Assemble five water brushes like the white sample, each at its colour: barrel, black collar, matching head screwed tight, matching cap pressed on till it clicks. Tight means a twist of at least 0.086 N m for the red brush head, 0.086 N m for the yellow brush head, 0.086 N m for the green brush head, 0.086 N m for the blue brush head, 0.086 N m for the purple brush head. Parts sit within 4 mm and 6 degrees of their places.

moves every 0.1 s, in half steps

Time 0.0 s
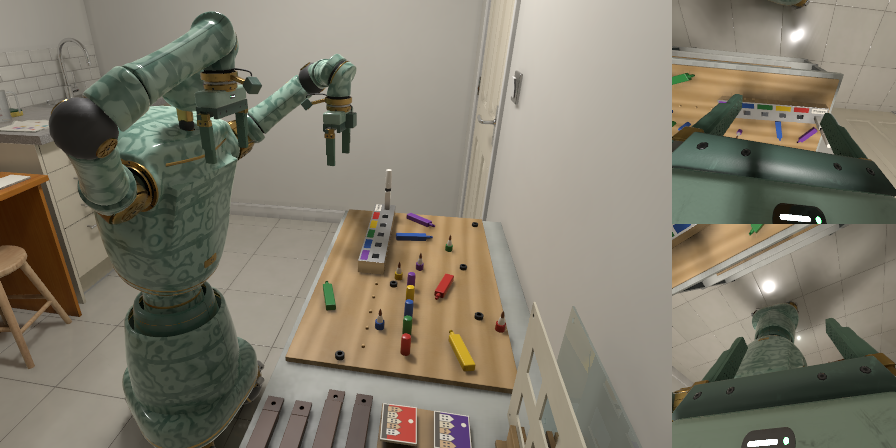C525 R444564468500600500467500406110e404537416 L502588535500600500534500594110e483543605

R498500500 L498498500
B499496506
B496485521
R498498500 B493473538
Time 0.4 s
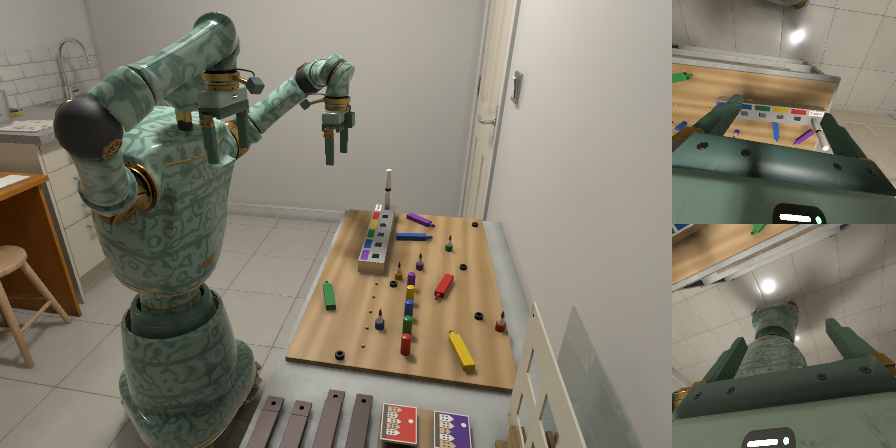C525 R445564468499600500471500404110e406537415 L500588538500600500530500595110e479543605

L496498498 B492467546
B493470542
B495480528
hold
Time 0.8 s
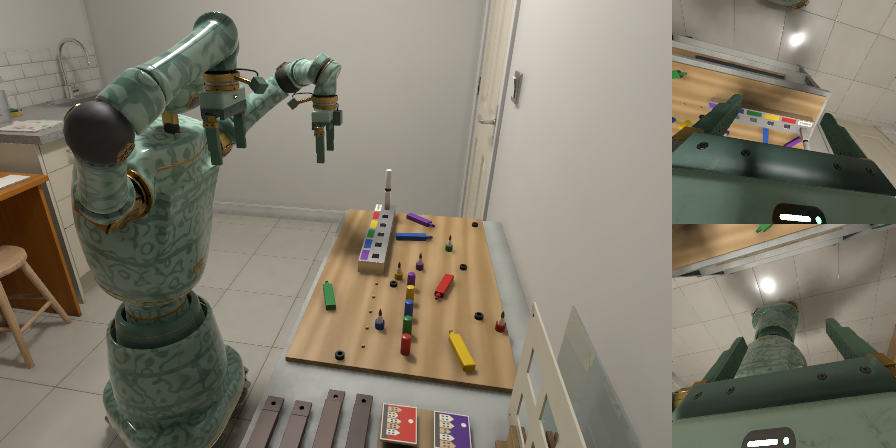C525 R446564466500600500481500402110e413537410 L493588541500600500520500598110e464543607

hold
hold
hold
hold
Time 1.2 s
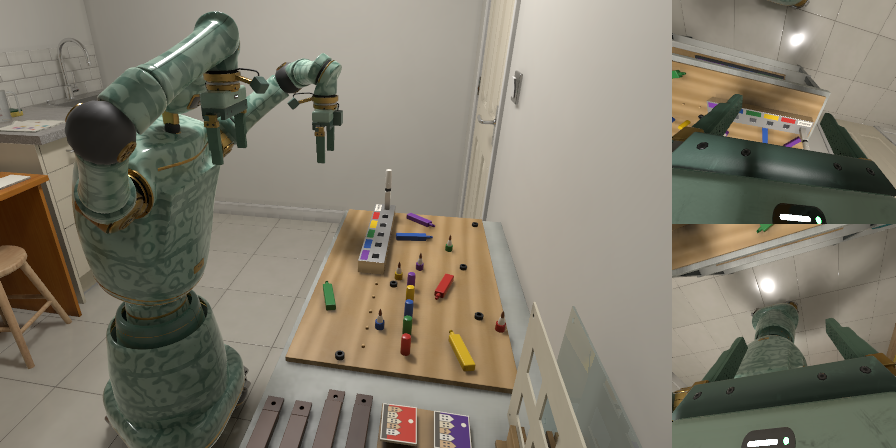C525 R446564467499600500481500402110e413537410 L493588542500600500520500598110e464543607

L499492478500510496460
L501490456498520494460
L502502438497526490460
L504516428495530488470
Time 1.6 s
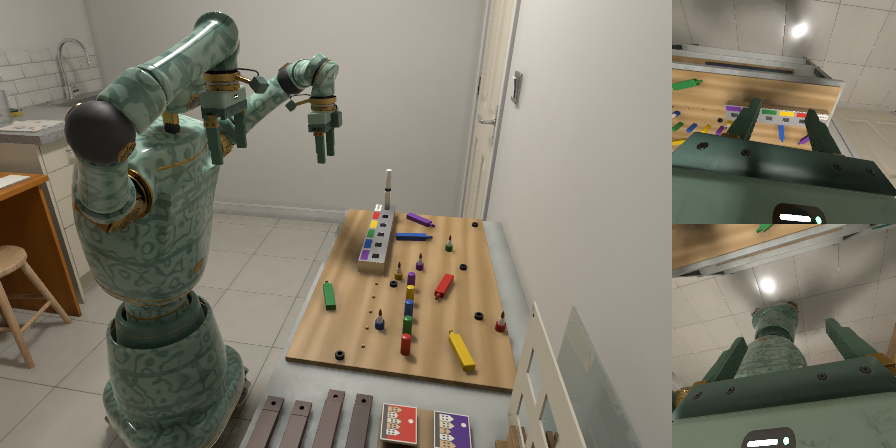C525 R446564467500600500481500402110e413537410 L493588531505600499535500594048e467543601

L503528422495534488500
L503534420493534488500
L503536420493534488500
L503536420493534490500
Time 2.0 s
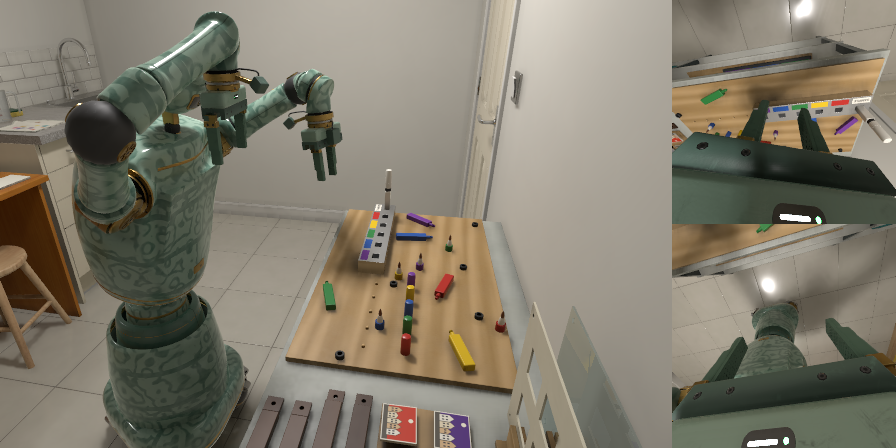C525 R446564467500600500481500402110e413537410 L494595514512599492558500581042e473549590

L503540420491534490500
L503542420489534491500
L503542420489536491500
L501544418489536491500
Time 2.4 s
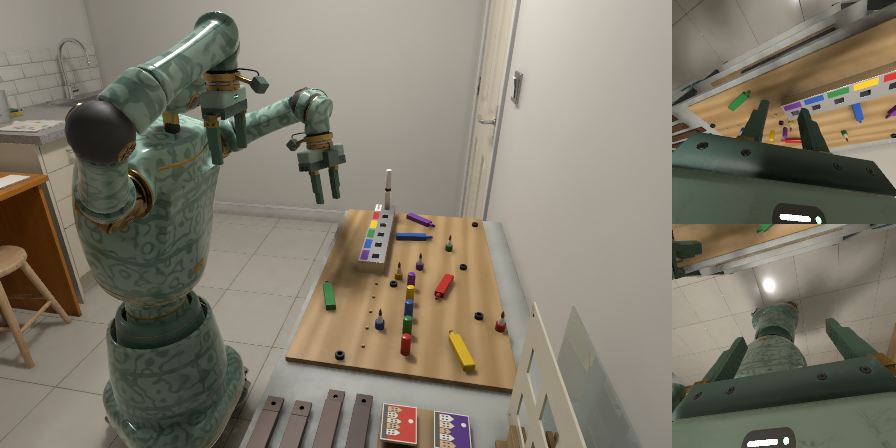C525 R446564467500600500481500402110e413537410 L495604496514597482577500563042e478558579

L501546418489534491500
L501546420490534493500
L501548420488534493500
L501550420488534493500
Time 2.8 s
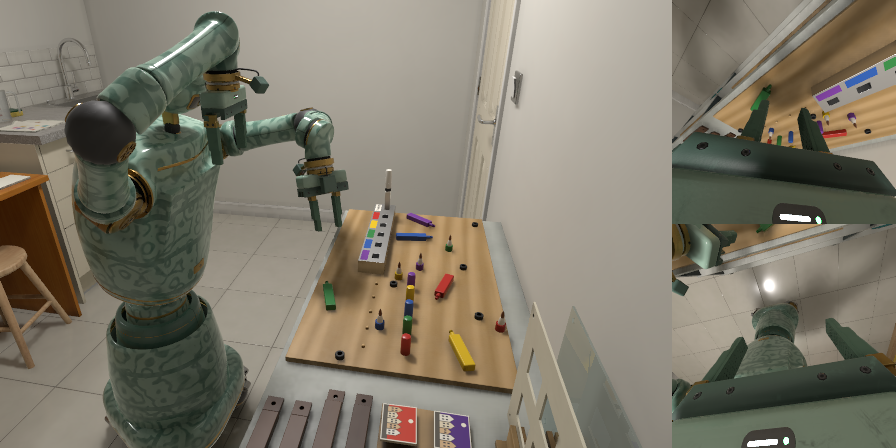C525 R446564467500600500481500402110e413537410 L495615478513595471591500541042e481570567

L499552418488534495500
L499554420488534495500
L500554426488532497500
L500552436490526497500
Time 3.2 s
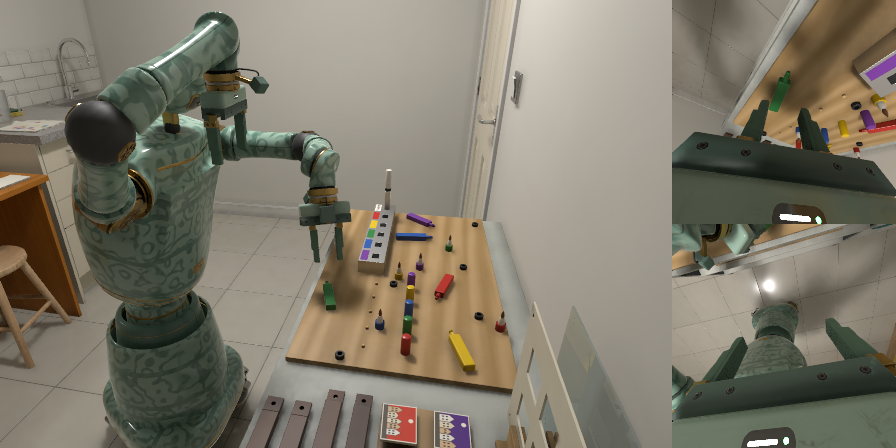C525 R446564467499600500481500402110e413537410 L495626462506592461598501518042e480584555

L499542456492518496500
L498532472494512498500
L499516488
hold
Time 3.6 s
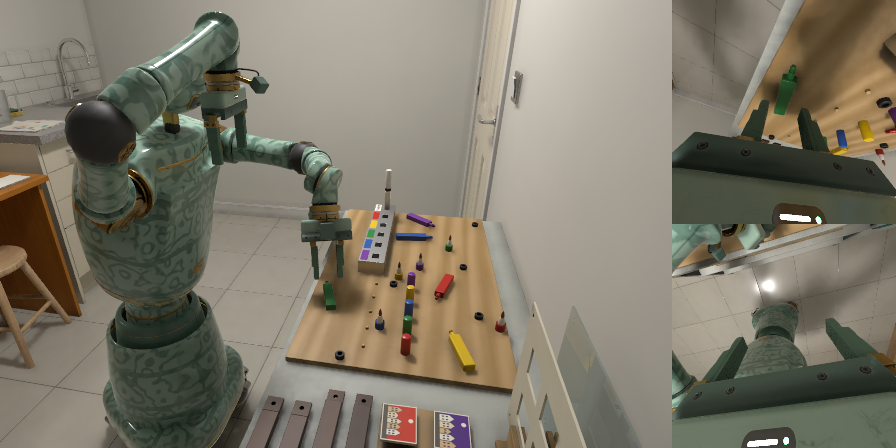C525 R446564467500600500481500402110e413537410 L495632456504591458599500511042e478590550

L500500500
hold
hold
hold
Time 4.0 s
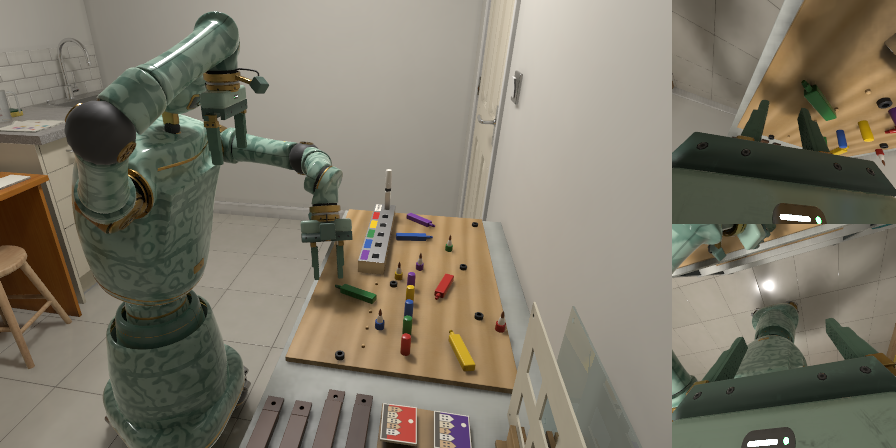C525 R446564467499600500481500402110e413537410 L495632456504590458599500511042e478590550

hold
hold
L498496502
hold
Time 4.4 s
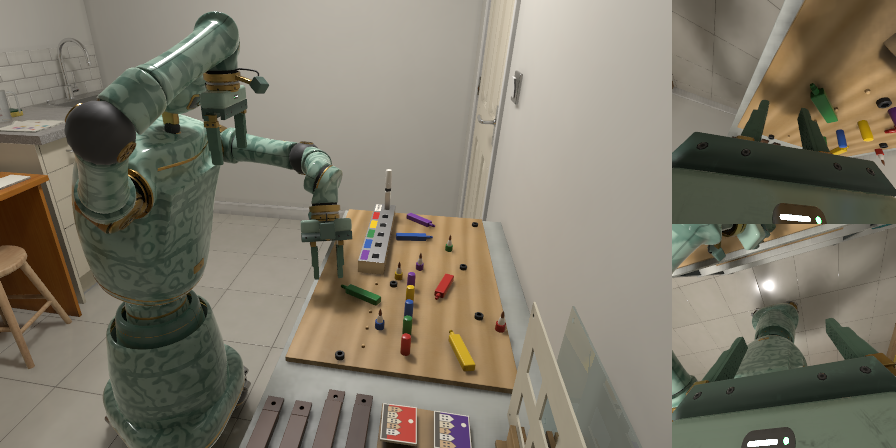C525 R446564467499600500481500402110e413537410 L495632456504590458599500511042e478590550

hold
hold
L506478500498492498500
L514458499496482498500
L518462499494472498500
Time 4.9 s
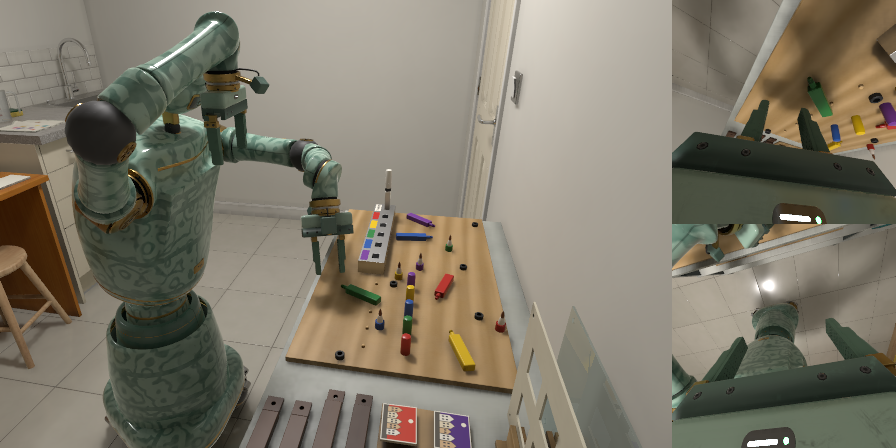C525 R446564467499600500481500402110e413537410 L496628456508590457599500517042e478588551

L524476499494466498500
L526488498494464498500
L526494498494462496500
L526498498494462496500
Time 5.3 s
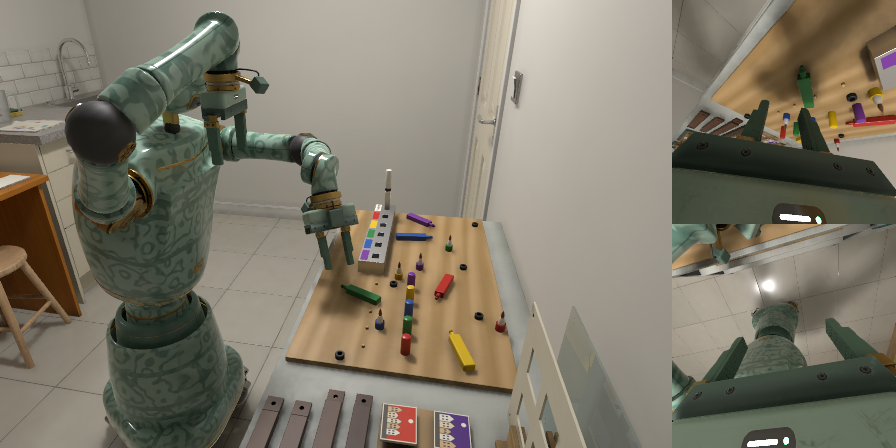C525 R446564467499600500481500402110e413537410 L502625456521588457590500543042e478584551

L526502500494462494500
L526506500494464494500
L524510501494464494500
L522514501494466494500
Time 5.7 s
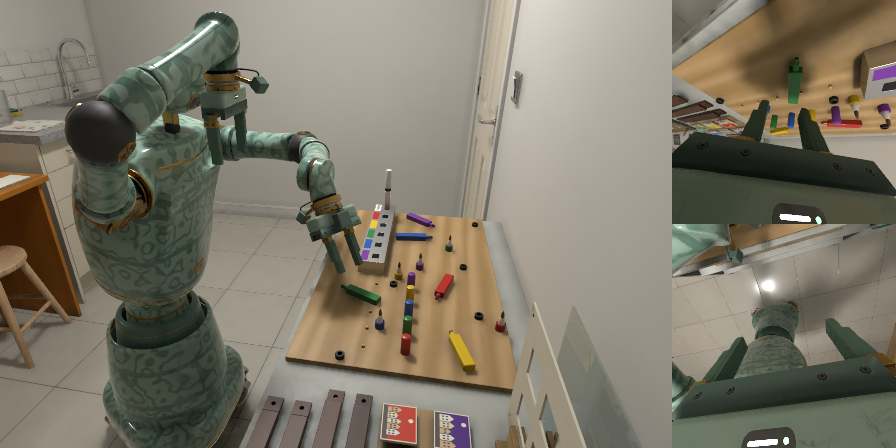C525 R446564467499600500481500402110e413537410 L508626456536585460575499566042e478583549

L520518501496470496500
L516522503496476496500
L510522501498486496500
L504512500500494498500
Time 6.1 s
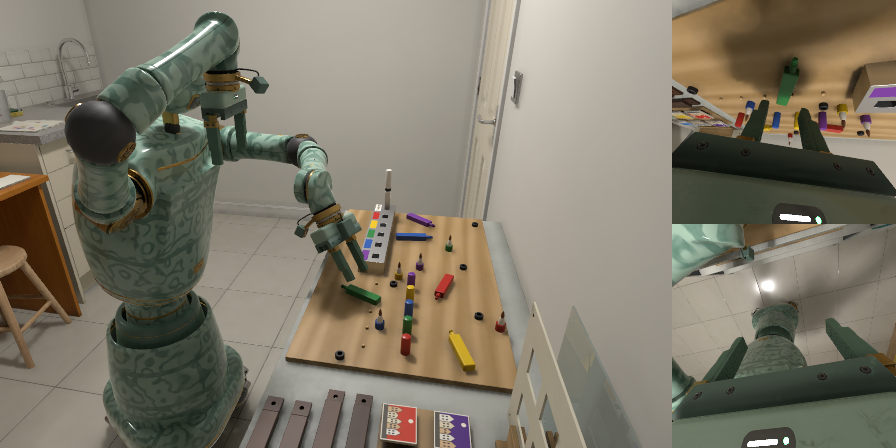C525 R446564467499600500481500402110e413537410 L511630456544583465562500578042e477585547

L500502500500498500500
hold
hold
hold
L498510500
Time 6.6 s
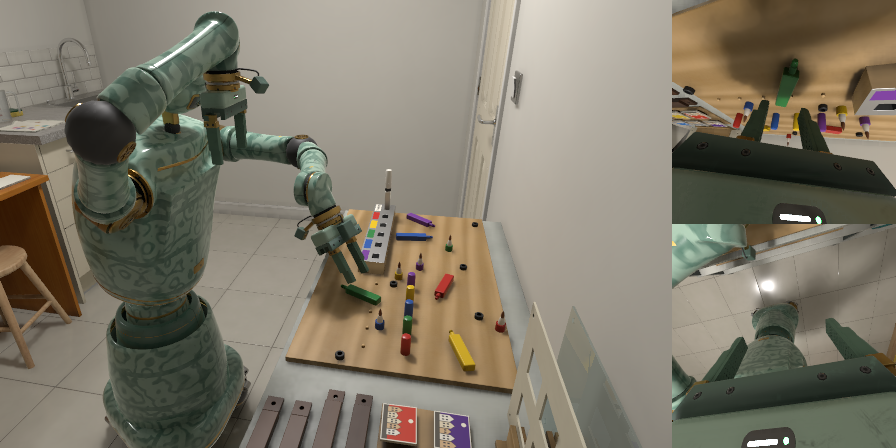C525 R446564467499600500481500402110e413537410 L511631456545582466561500579042e477585547

L498520500
L498524500
L498524500
L498526500
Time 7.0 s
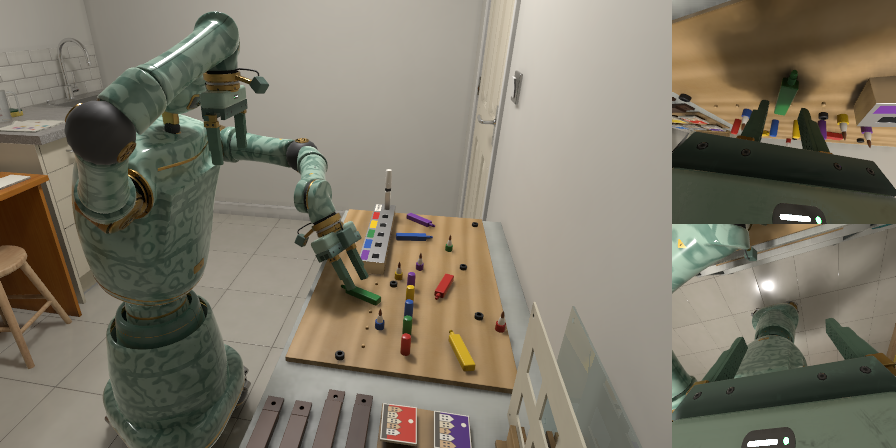C525 R446564467499600500481500402110e413537410 L511636456545583466561500579042e476588547

L500528500
L500526502
L500518502
L498508500
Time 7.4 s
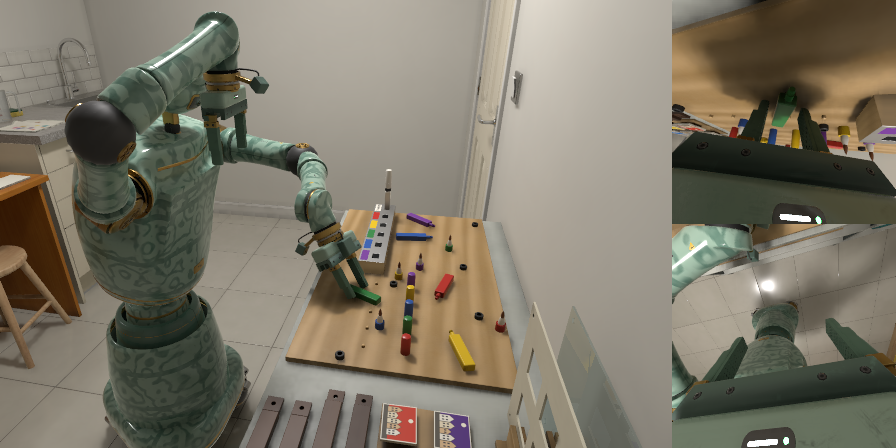C525 R446564467499600500481500402110e413537410 L511642456545582466561500579042e476591546

hold
hold
L498498500500500500477
hold
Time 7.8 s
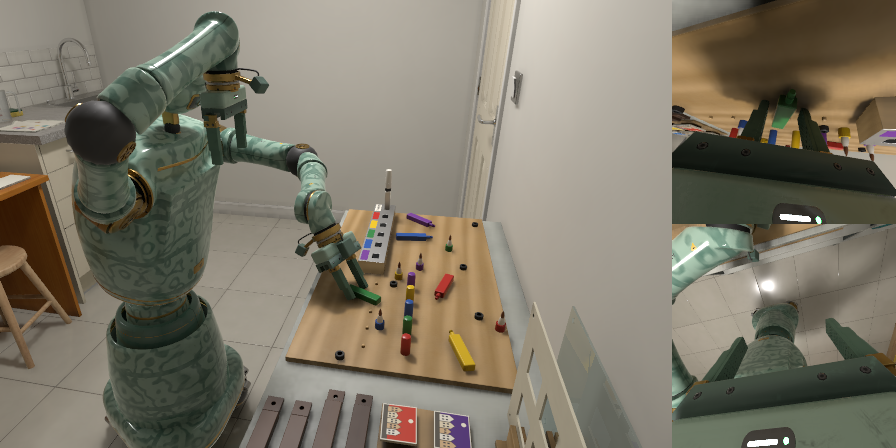C525 R446564467499600500481500402110e413537410 L511642456545582466561500579034e476591546

hold
hold
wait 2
L500468504500504502500
L498440508502510506500
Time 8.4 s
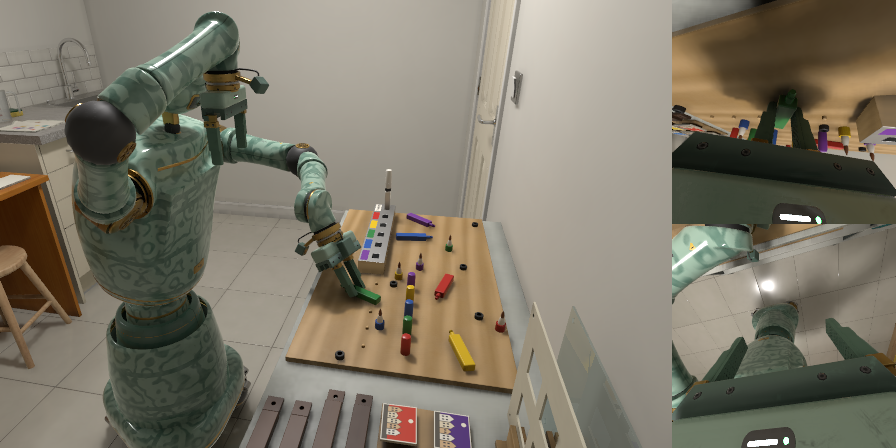C525 R446564467499600500481500402110e413537410 L511640456544583465562500578021e477590547

L499440516507520510500
L499456522511528513500
L502468526515532513500
L500474526515534513500
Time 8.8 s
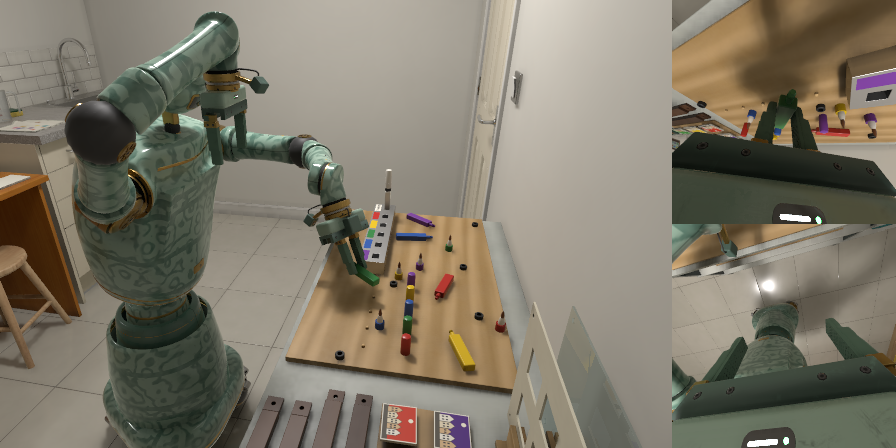C525 R446564467500600500481500402110e413537410 L511630460532588464574501568021e478585550

L498480526515534511500
L500484528517532511500
L502486528519532509500
L502486526519532509500
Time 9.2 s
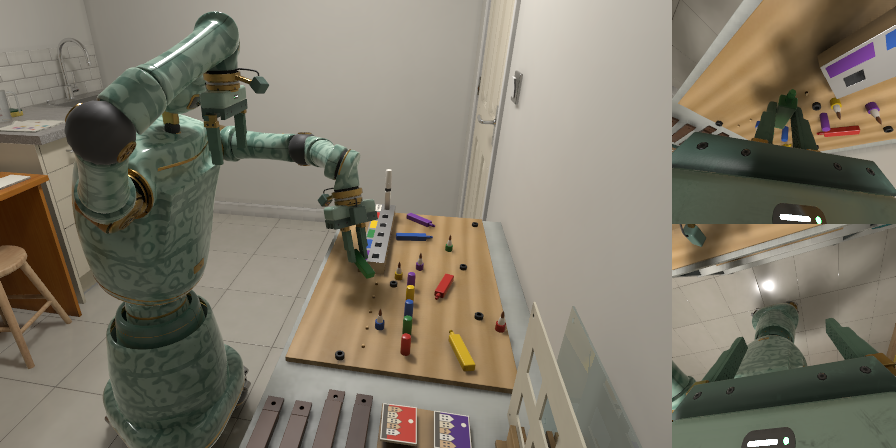C525 R446564467499600500481500402110e413537410 L512626466514594470590500544021e478583550

L502488528518532507500
L502488530518532505500
L502490530518532505500
L502490530518532505500
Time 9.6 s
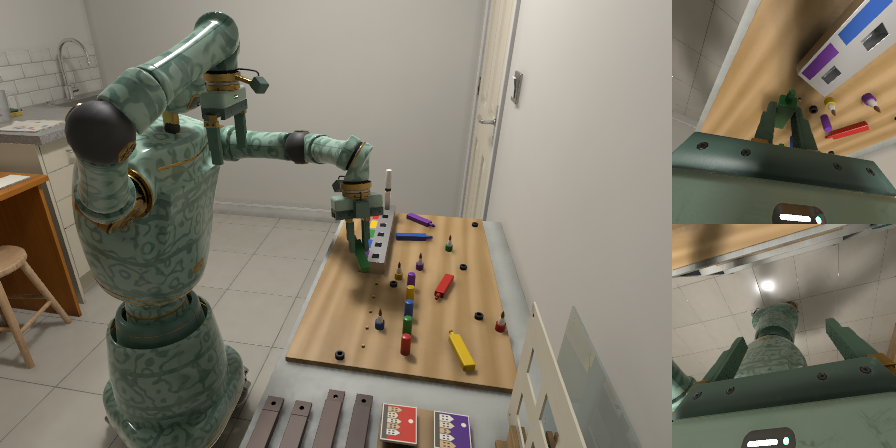C525 R446564467499600500481500402110e413537410 L513624473504598482598500521021e476581545

L504490530520532503500
L504490532520534501500
L504492530520532499500
L506492530520532499500
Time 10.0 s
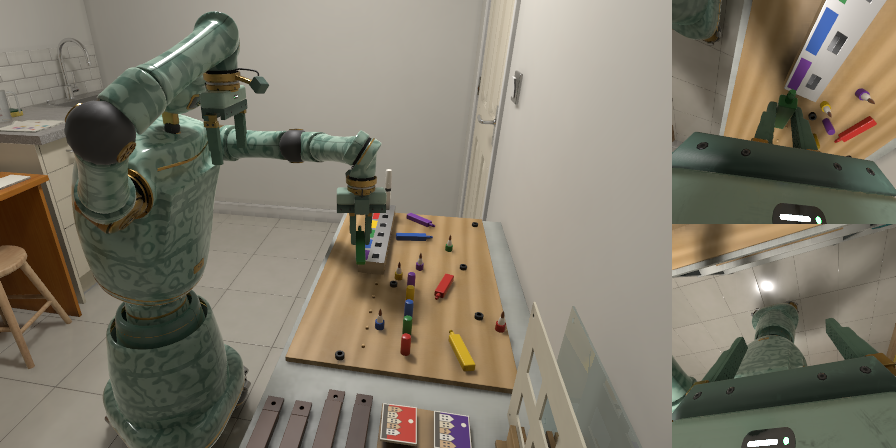C525 R446564467499600500481500402110e413537410 L514622479499600496600500496021e472578540

L506492532520532497500
L506492530520532495500
L508494532520532495500
L508494530520532495500
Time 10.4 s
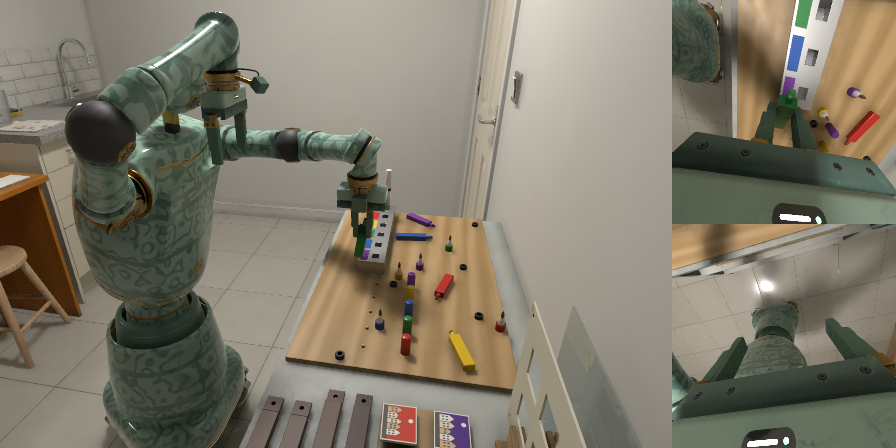C525 R446564467499600500481500402110e413537410 L515621485502600508597500475021e471577537

L510494529518532493500
L510494529517532491500
L510494529517532491500e514496525
L510494529517532491500
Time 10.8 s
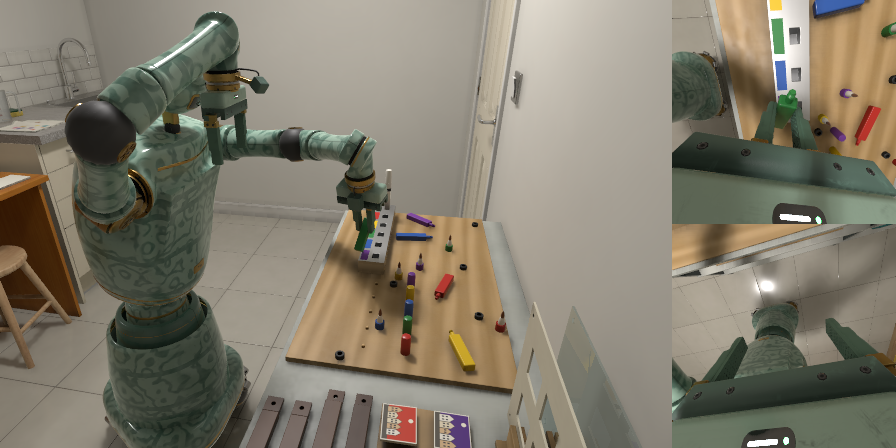C525 R446564467499600500481500402110e413537410 L518620492513597522586500449021e473577541

L510494529515532489500
L512494527515532487500
L512494527515532487500
L510494525513532487500
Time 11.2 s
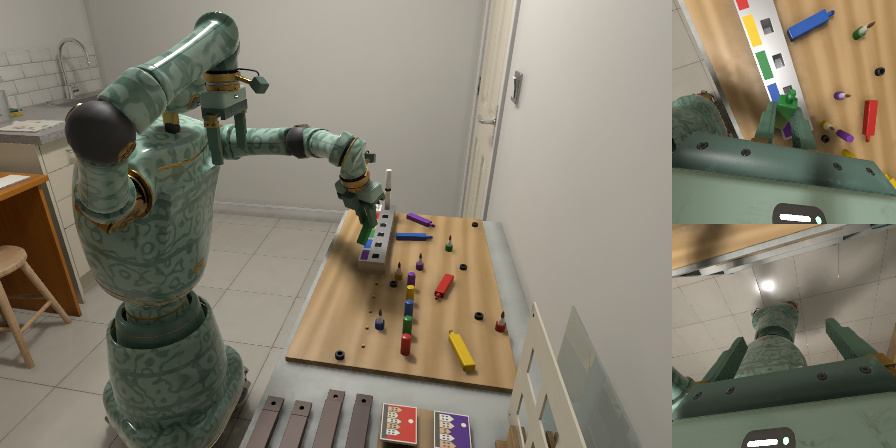C525 R446564467499600500481500402110e413537410 L521618498528592528571500429021e477578549

L512496525513532485500
L512496525511532485500
L512496525511532485500
L512496525511532483500
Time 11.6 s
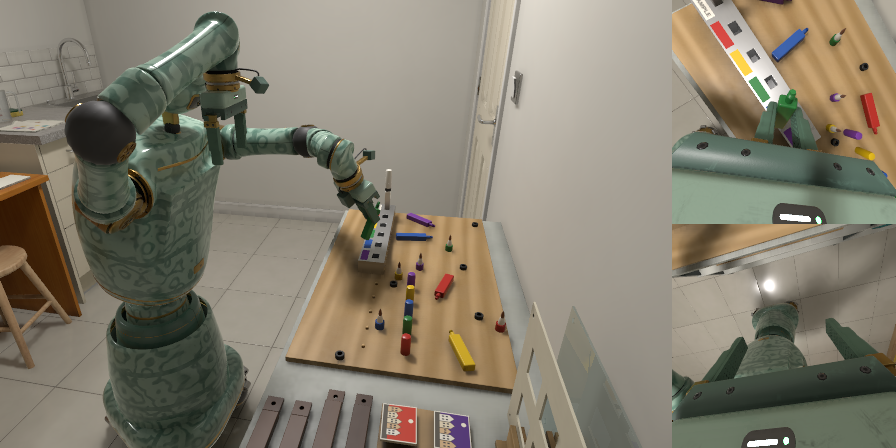C525 R446564467499600500481500402110e413537410 L523618503543587527554500416021e481580559

L511496523509532481500
L511496521507532482500
L511498521507532484500
L511498521507532482500
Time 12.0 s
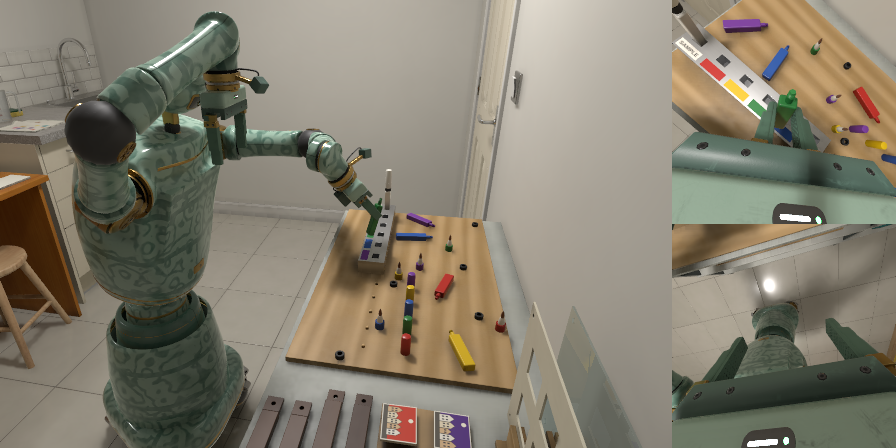C525 R446564467499600500481500402110e413537410 L526617508560578519531500405021e483586570

L511498521505532482500
L511498521503534482500
L511500521501534480500
L509502519501532480500
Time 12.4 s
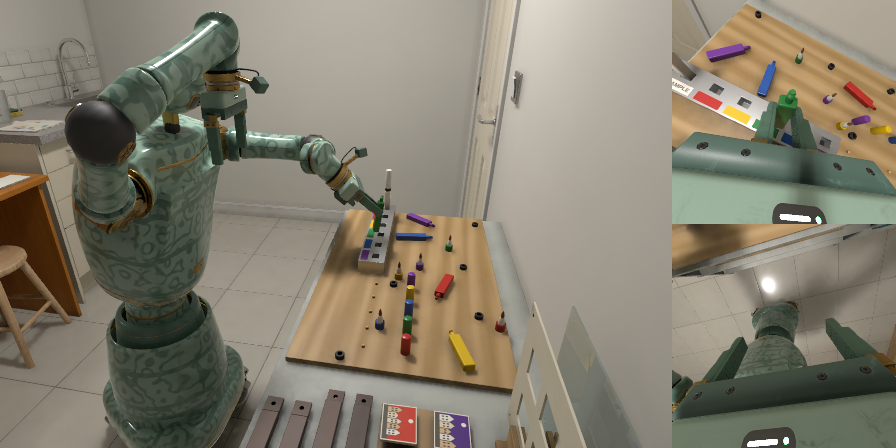C525 R446564467500600500481500402110e413537410 L528617513574567502503500400021e483594583

L509504517499530482500
L509504516499526484500
L505508512499520488500
L502510508500514492500
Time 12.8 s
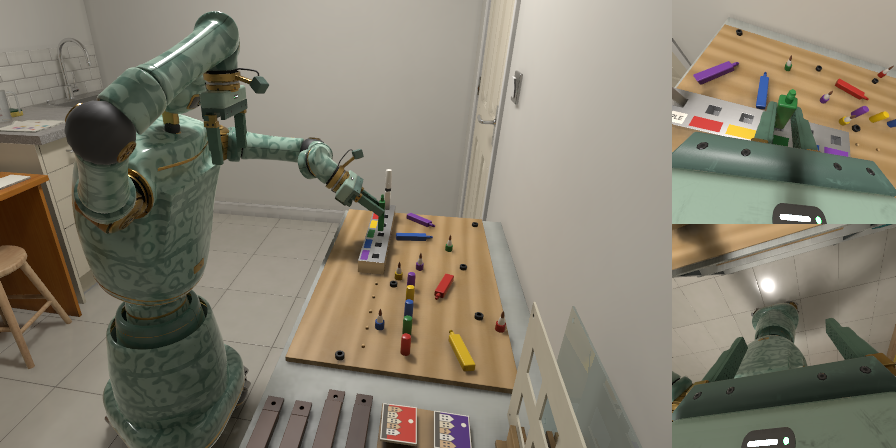C525 R446564467499600500481500402110e413537410 L530619516581558486483500401021e481599595

hold
L498500500498502498500
L498500500
hold
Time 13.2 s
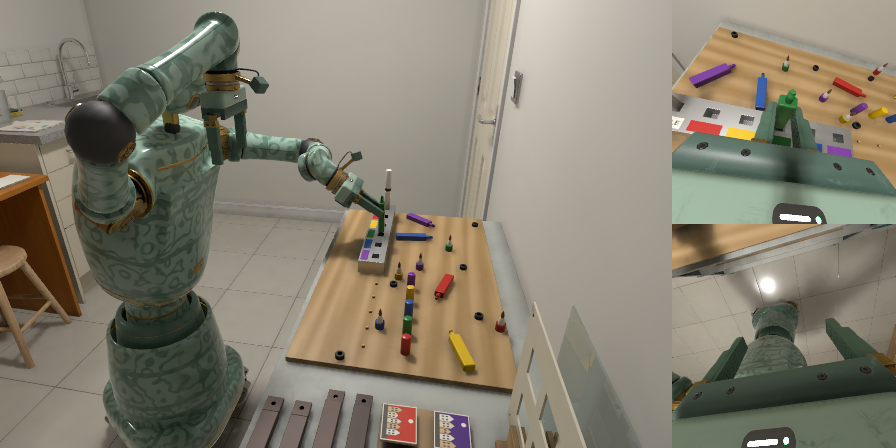C525 R446564467499600500481500402110e413537410 L530619516581556483480500402021e480600597

hold
hold
hold
L498502496502502502500
L498508492
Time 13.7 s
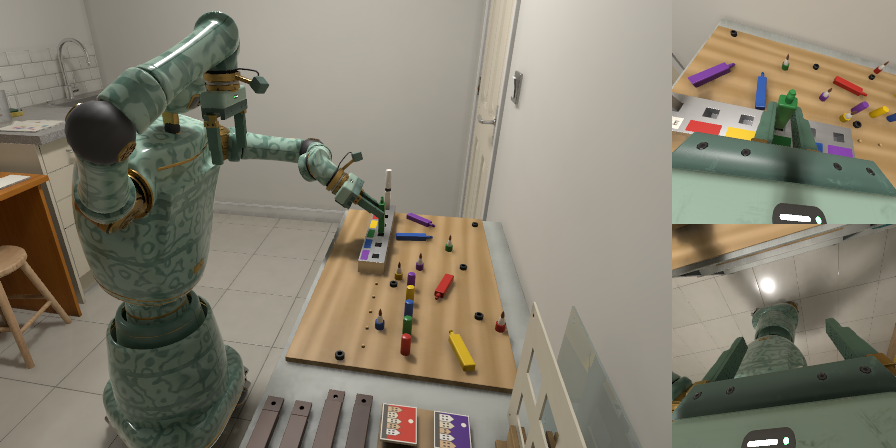C525 R446564467499600500481500402110e413537410 L530620516581556483479500402021e481600597

L498514494
L498520498
L498522500
L498524500
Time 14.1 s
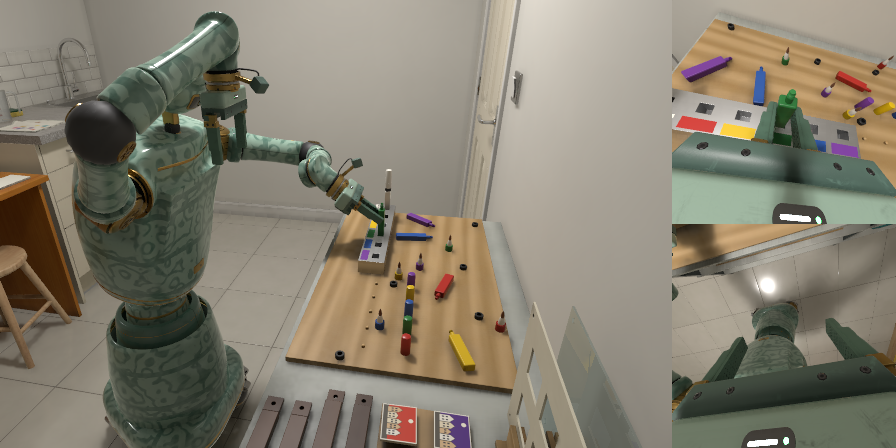C525 R446564467499600500481500402110e413537410 L530624515581557483479500402021e480602596

L498524500
L498518500
L500508500
hold
hold
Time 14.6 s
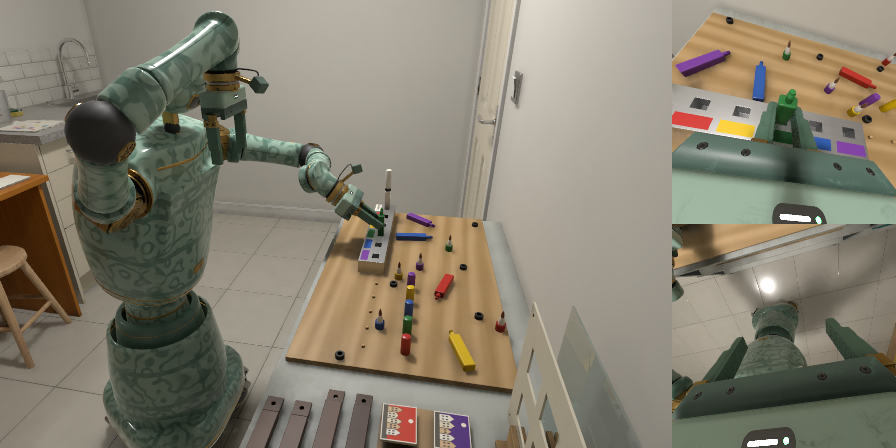C525 R446564467500600500481500402110e413537410 L530628515581557483479500402021e480604597

hold
L498500500500500500521
hold
hold
hold
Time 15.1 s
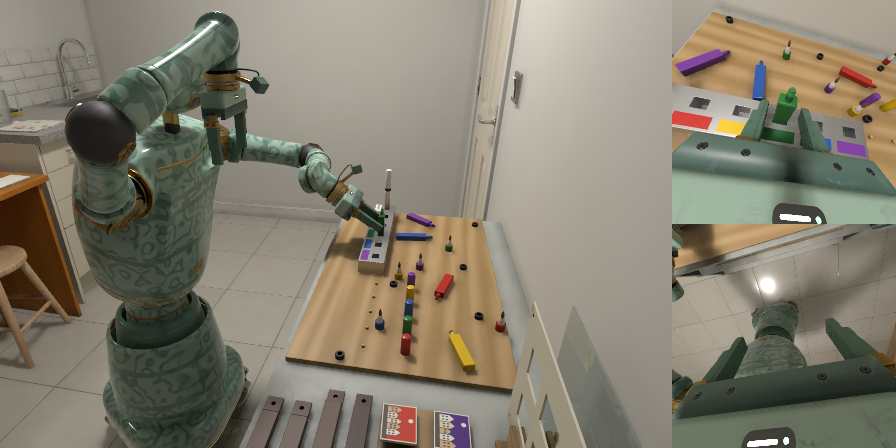C525 R446564467499600500481500402110e413537410 L530628515581557483479500402042e480604597

L490488503
L474466506
L465448514502500506500
L462436528503498514500
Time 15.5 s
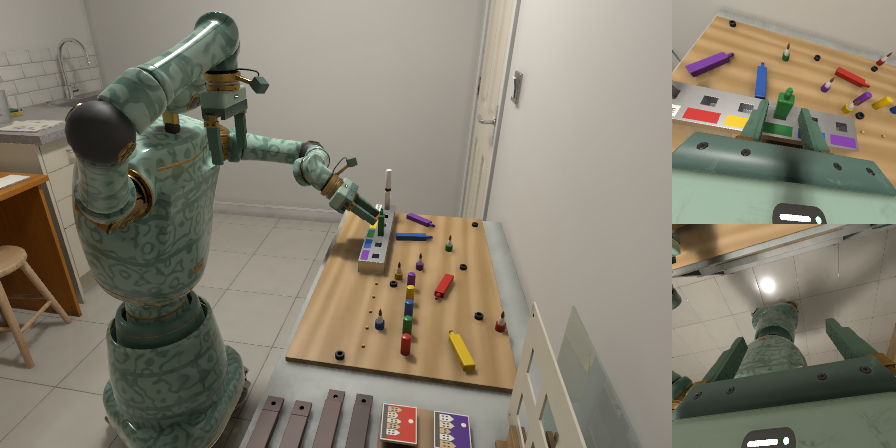C525 R446564467499600500481500402110e413537410 L525622517580558483479500402042e480601598

L472442540503496522500
L493458547506496528500
L509470550506496532500
L517476553506496534500
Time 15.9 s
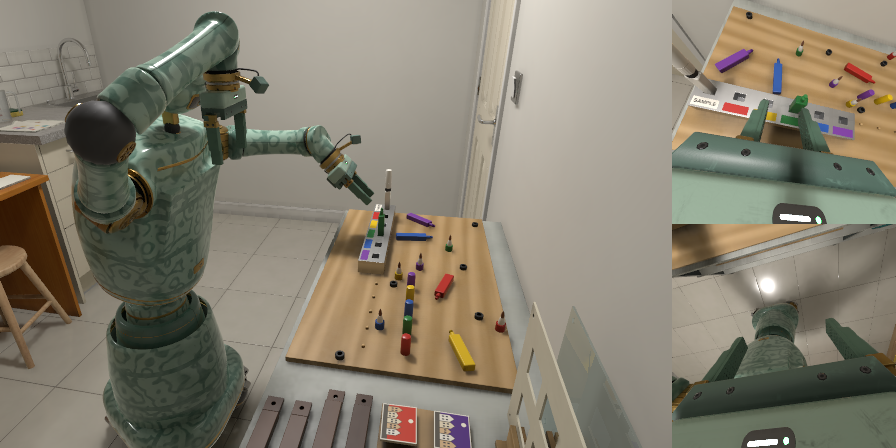C525 R446564467499600500481500402110e413537410 L523612526568573487481500402042e480592603

L519478555506496532500
L521478555504496528500
L519478549503496520500
L512480537503498510500
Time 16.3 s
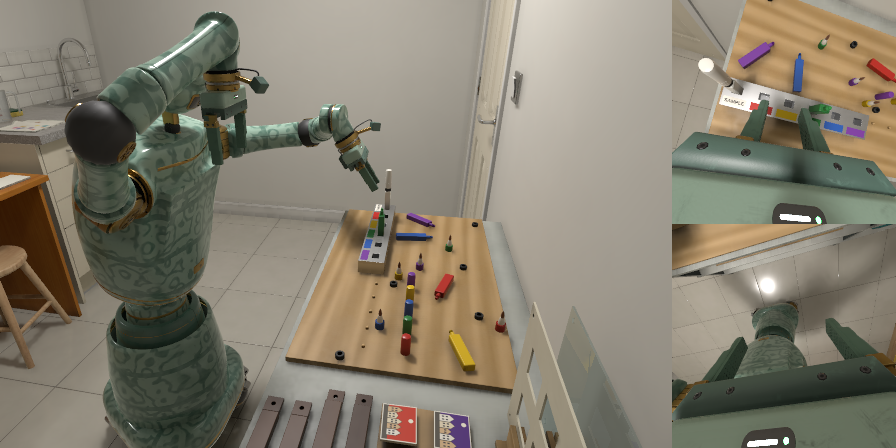C525 R446564467499600500481500402110e413537410 L528608538552585492484500401042e479586607

L505484524500500504500
hold
L500498502
hold
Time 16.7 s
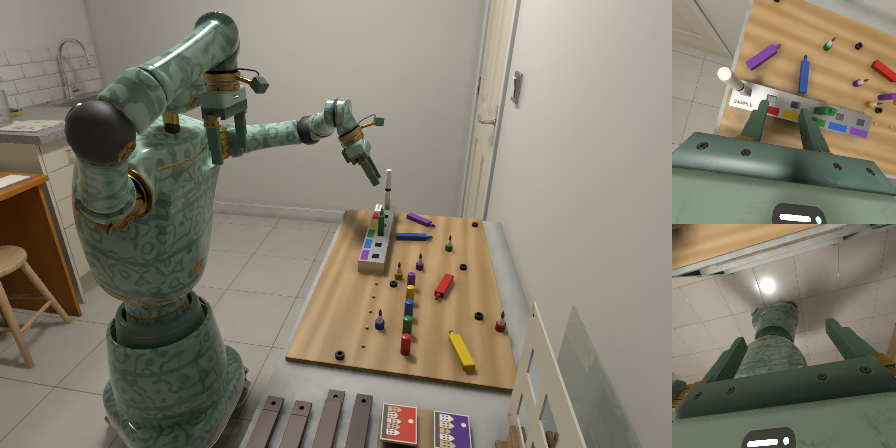C525 R446564467499600500481500402110e413537410 L529606541550586492484500401042e478585609

hold
hold
B502497500
B505493500
B508490500
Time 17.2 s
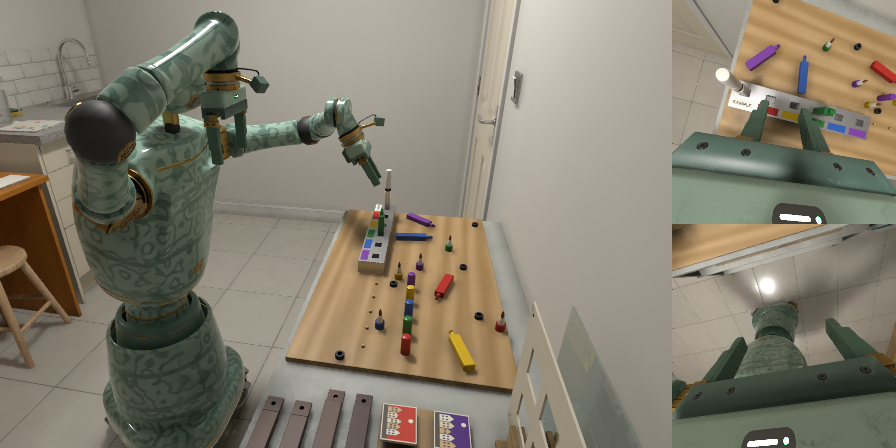C525 R447564466500600500481500402110e414537408 L530606539550586492484500401042e479585607

B510488500
B512485500
B513482499
B515479499
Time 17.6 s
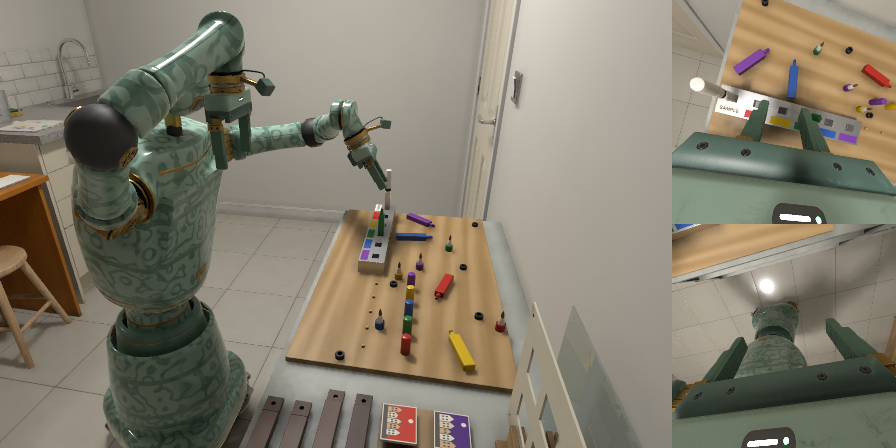C525 R450564458499600500481500402110e418537401 L533606532550586492484500401042e482585600

B517477499
B519475500
B520474500
B521473499
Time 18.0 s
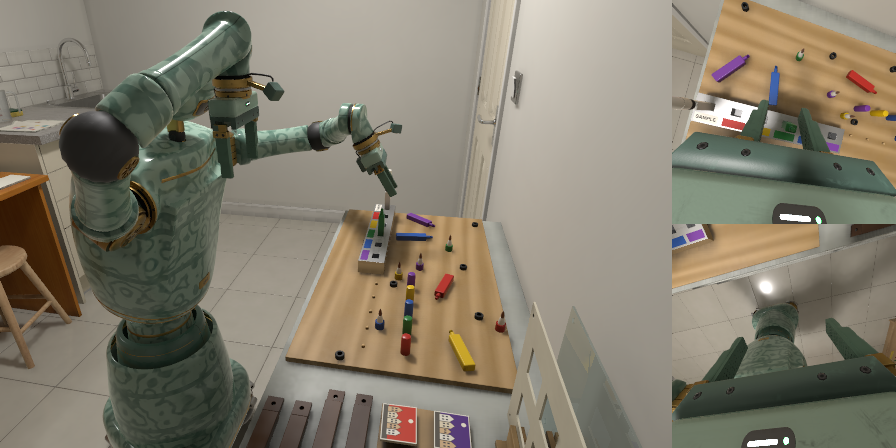C525 R456564446499600500480500402110e423537389 L539606519550586492484500401042e488585588

B521472499
B521472499
B521472499
B521471499
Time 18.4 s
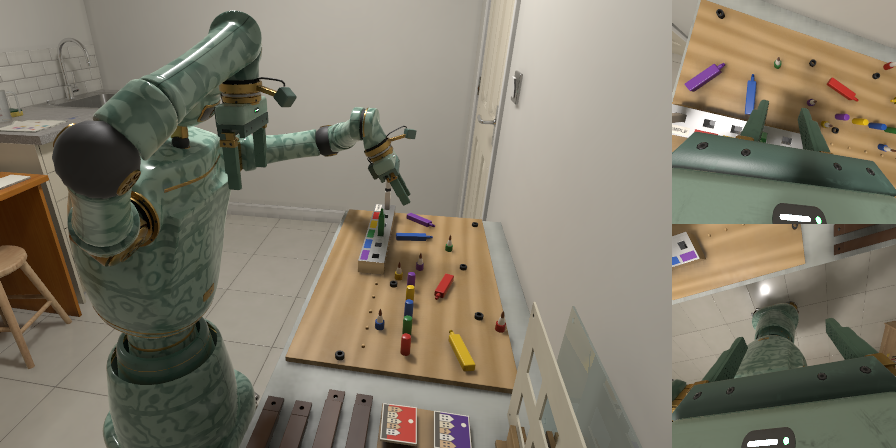C525 R462564432500600500480500402110e429537375 L546606505550586491484500401042e495585573

B521472500
B520474500
B519476499
B518477499
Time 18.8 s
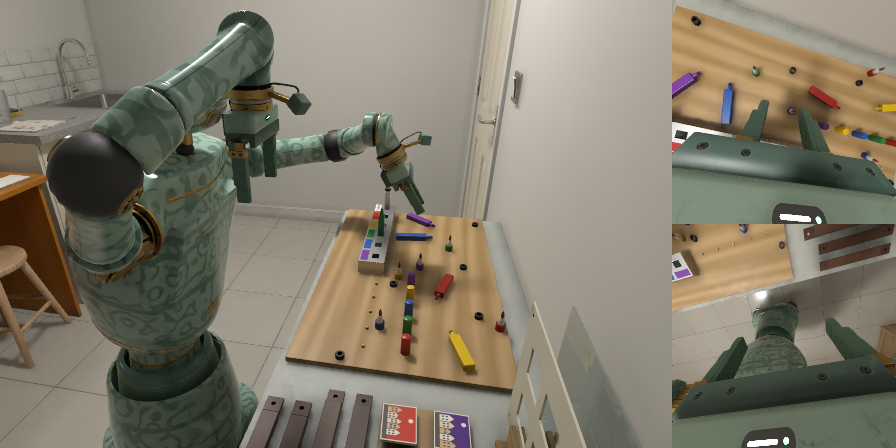C525 R468564418499600500480500402110e435537361 L552606492550586491484500401042e501585560

B516479499
B514481499
B512484500
B510487500
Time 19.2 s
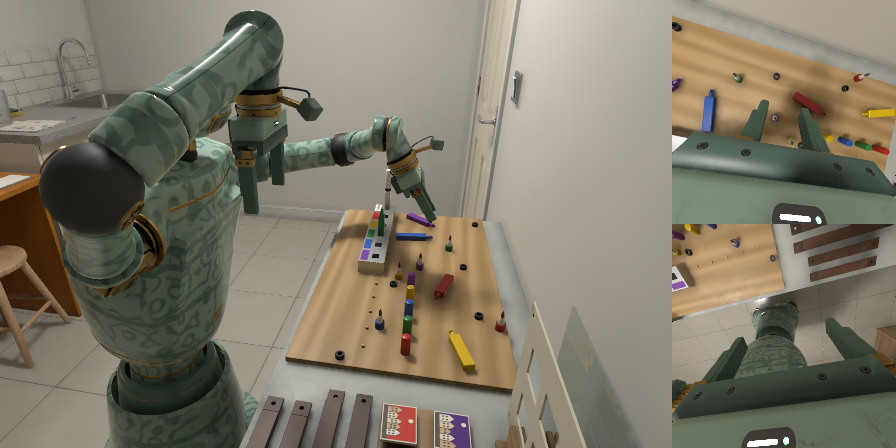C525 R473564409499600500480500402110e440537352 L556606482550586491483500401042e506585550

B507490500
B505493500
hold
hold
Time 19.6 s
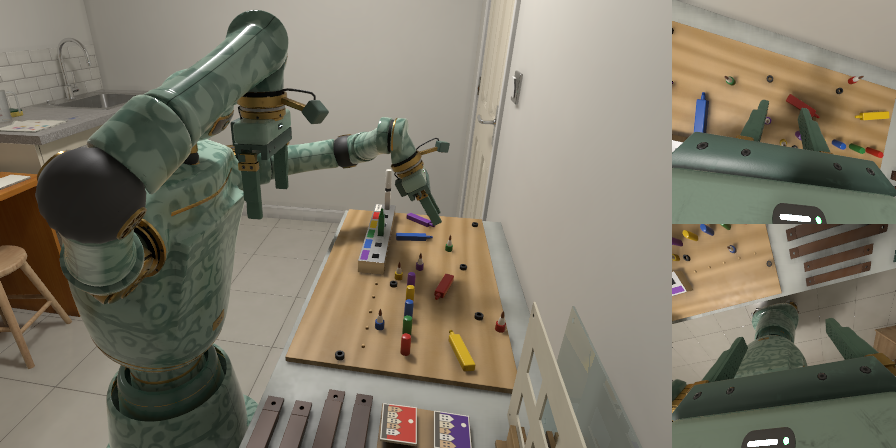C525 R474564405499600500480500402110e441537348 L558606478550586491483500401042e508585547

hold
hold
hold
L499490520503498510500
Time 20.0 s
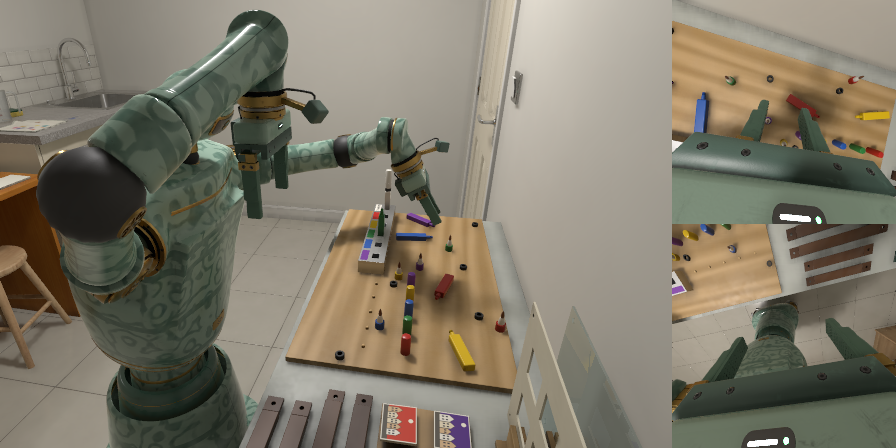C525 R474564405499600500480500402110e441537348 L558606478550586491483500401042e508585547

L496482542503498520500
L495496558504496528500
L494520568504494534500
L496534572504496536500
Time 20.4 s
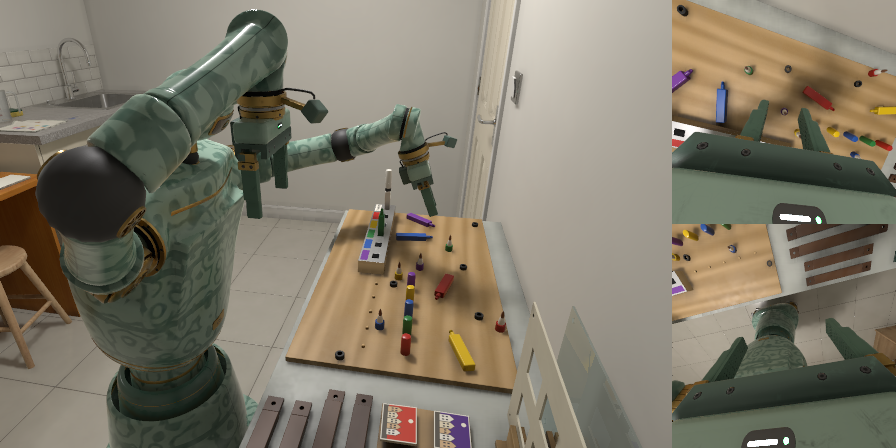C525 R474564405500600500480500402110e441537348 L557607490532595495486500401042e506581551

L496538574504496538500
L494544574504494538500
L494546572504494536500
L494550574504494536500
